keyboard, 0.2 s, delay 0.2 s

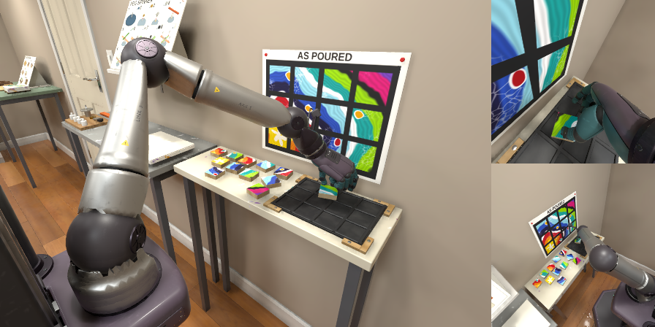R 249 387 631, 17 94 30, 87 0 -49, 37, tips 15 11 124, 15 82 125, 6 43 74, -10 41 66, -22 39 60. Base. Camera 437, -1 45 89, 100 2 0

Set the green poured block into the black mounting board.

> a3 f1 w1 q1
